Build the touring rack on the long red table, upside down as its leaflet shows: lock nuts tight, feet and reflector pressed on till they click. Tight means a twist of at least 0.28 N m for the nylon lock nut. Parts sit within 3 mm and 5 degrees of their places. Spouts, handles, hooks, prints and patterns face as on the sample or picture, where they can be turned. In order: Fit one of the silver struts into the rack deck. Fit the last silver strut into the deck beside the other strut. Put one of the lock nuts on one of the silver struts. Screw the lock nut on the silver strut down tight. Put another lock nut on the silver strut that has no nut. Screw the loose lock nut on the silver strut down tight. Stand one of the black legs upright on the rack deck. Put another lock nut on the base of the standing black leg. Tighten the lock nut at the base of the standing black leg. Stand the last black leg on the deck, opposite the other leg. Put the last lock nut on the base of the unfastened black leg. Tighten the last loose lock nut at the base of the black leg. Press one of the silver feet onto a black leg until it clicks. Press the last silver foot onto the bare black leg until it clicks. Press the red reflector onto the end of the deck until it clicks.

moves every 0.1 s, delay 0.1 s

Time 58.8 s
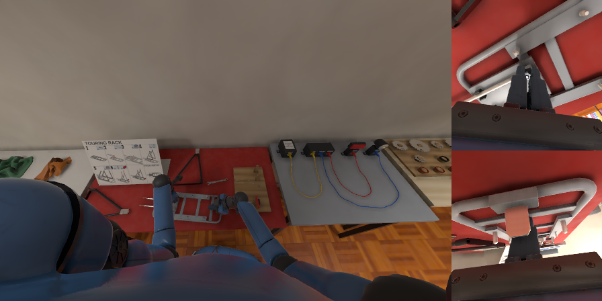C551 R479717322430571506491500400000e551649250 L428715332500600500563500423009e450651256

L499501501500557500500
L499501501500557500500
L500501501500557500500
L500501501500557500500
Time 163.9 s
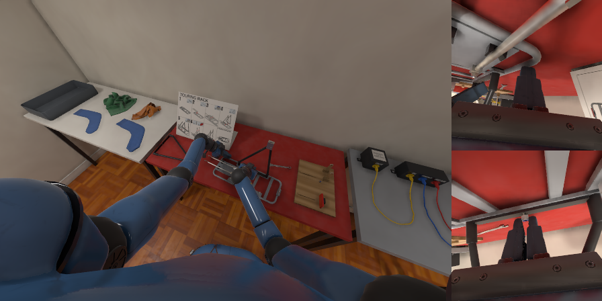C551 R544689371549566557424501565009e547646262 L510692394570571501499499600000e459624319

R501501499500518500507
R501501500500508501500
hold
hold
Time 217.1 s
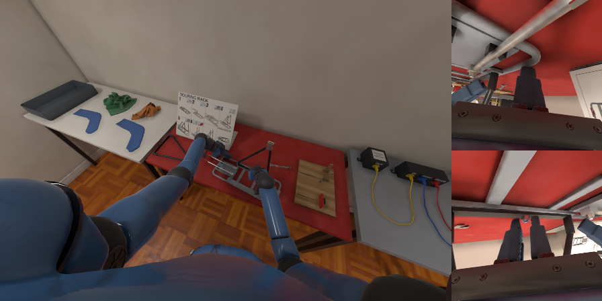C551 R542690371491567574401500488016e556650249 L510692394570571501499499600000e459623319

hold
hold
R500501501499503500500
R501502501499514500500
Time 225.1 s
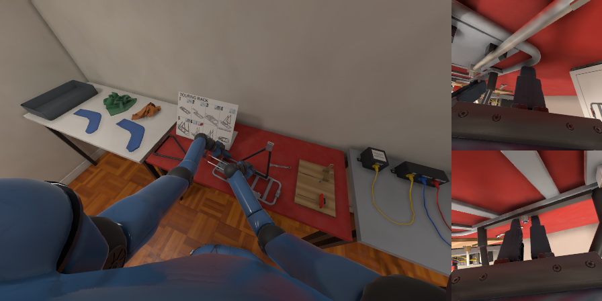C551 R544690370558567546439499579016e542642271 L510692394570571501499499600000e459623319

R499502503500469500500
R498502503500461500500
R497502502500460500500
R498502501500463500500
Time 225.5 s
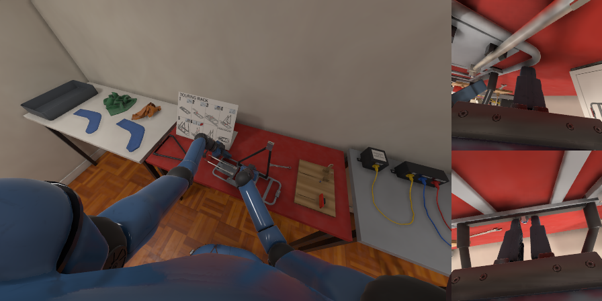C551 R543690371530568567409500541016e549648258 L510692395570571501499499600000e459623319

R498501501500466500500
R498501501500472500500
R498501502500478500484
R498501502500487500500
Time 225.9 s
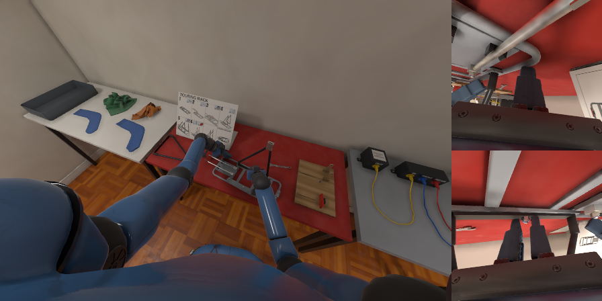C551 R542690371497567574400500496016e555650249 L510692394570571501499499600000e459623319

R499501501500495500500
hold
hold
R500501501
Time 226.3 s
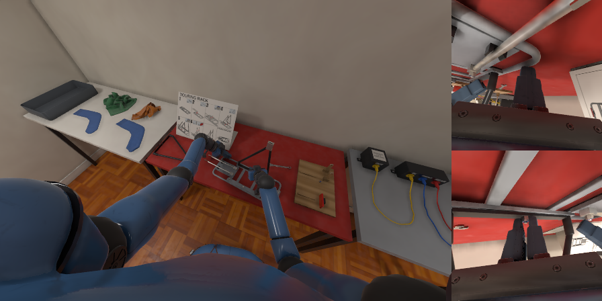C551 R542690371491567574401500488009e556650249 L510692394570571501499499600000e459623319

R500501501500502500500
R501501501500513500500
R502502501499525500500
R502502501499532500500
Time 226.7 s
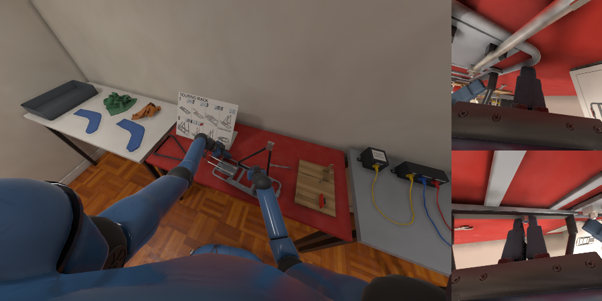C551 R542690371501567574400500501009e555650249 L510692395570571501499499600000e459623319

R502502500500535500500
R502502500500538500500
R503502500500541501500
R502501499500537501500
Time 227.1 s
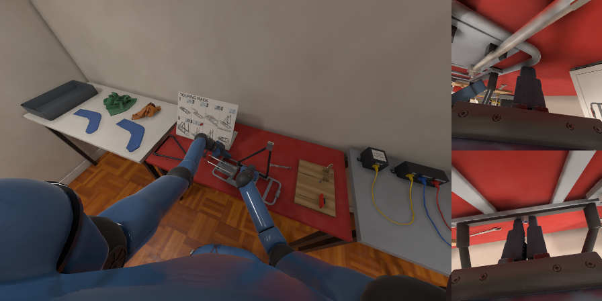C551 R544690371544567560420500560009e547646262 L510692395570571501499499600000e459623319

R501501499500529500500
R501500500500518500500
hold
hold
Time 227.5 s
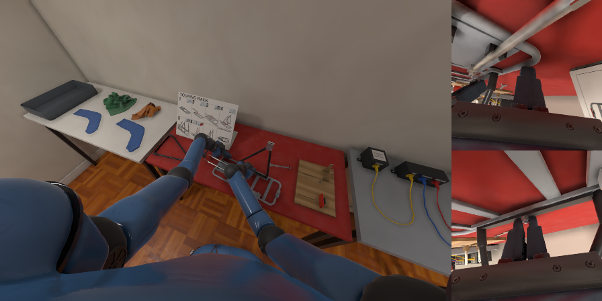C552 R544690370559567545439500579009e542642271 L510692394570571501499499600000e459623319

R500500501500501500510
R500500501500501500507
hold
hold
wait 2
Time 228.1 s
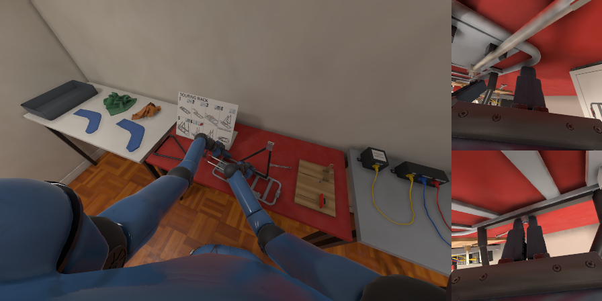C551 R544690370559567545440500580009e541642271 L510692394570571501499499600000e459623319

hold
hold
R499502501499490501500
R498503502499478501500
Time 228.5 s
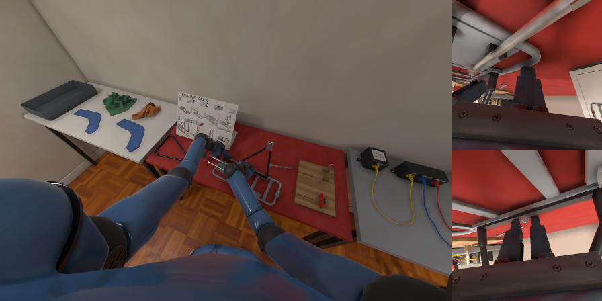C552 R544690370556567548435500576016e543643269 L510692394570571501499499600000e459623319

R499503501500471500500
R499503501500467500500
R498503502500465500500
R498503502500464500500
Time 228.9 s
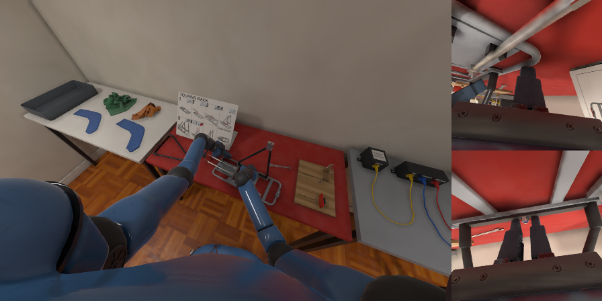C551 R543690371533567566410500544016e549647258 L510692395570571501499499600000e459623319

R498503502499465500500
R498503501499467500500
R498502501500473500500
R499502501500479500484
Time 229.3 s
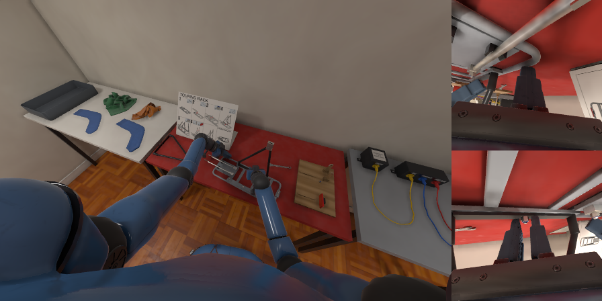C551 R542690371494567574400500492016e555650249 L510692395570571501499499600000e459623319

R499502501500487500500
hold
hold
hold
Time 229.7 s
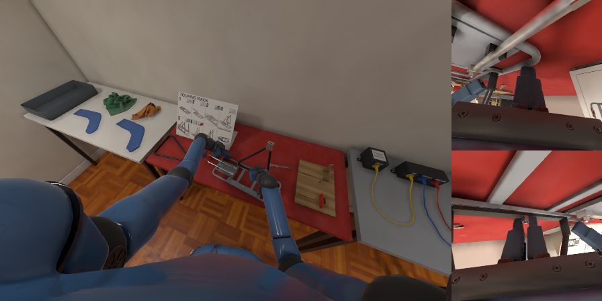C551 R542690371486567573402500480009e556650249 L510692395570571501499499600000e459623319

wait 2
R500502501500507500500
R501502501500515500500
R501502501499518500500
R501502501499518500500
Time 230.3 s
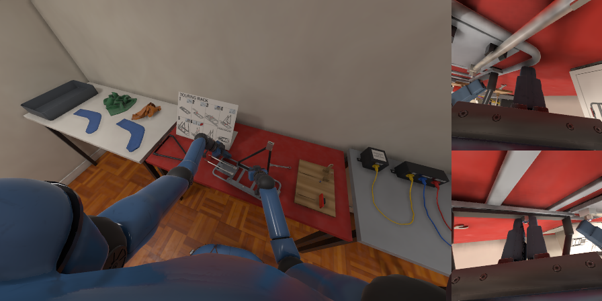C551 R542690371493567574400500491009e556650248 L510692395570571501499499600000e459623319

R501502501500512500500
R500502501500505501500
hold
hold
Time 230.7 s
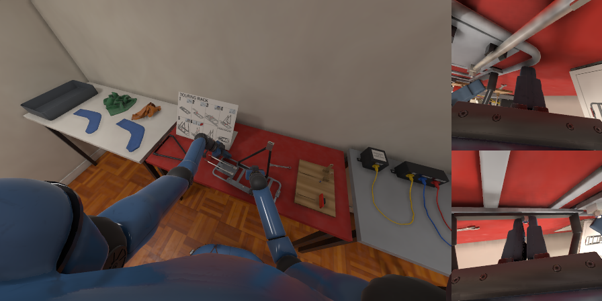C551 R543690371505567574400501507009e555650249 L510692395570571501499499600000e459623319

R500502501499501500510
R500502501499501500507
hold
hold
hold
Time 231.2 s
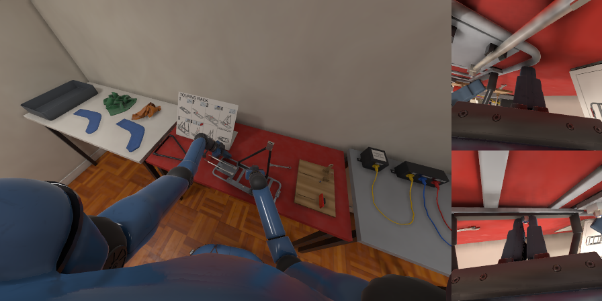C551 R543690371506567574400501507009e554650249 L510692395570571501499499600000e459623319

hold
hold
hold
R500502501500498500500
R500502502500496500500
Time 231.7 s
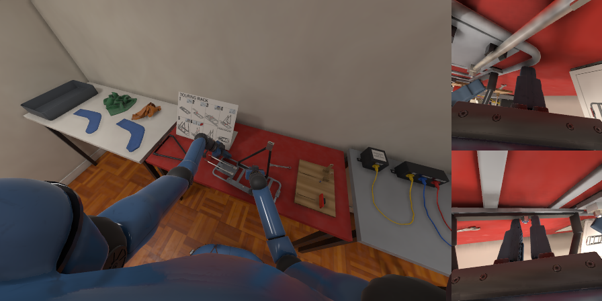C551 R543690371506567574400500508016e554650249 L510692395570571501499499600000e459623319

R500502502500495501500
R500502501500496501484
R500502501500498500500
hold
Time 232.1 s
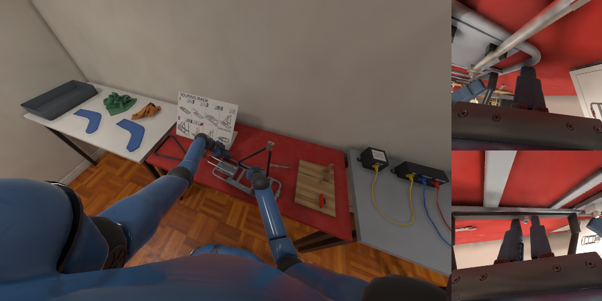C551 R543690371501567575400500501016e555650249 L510692395570571501499499600000e459623319

hold
R500502501499501500500
R501502501499508500500
R502502501500516500500
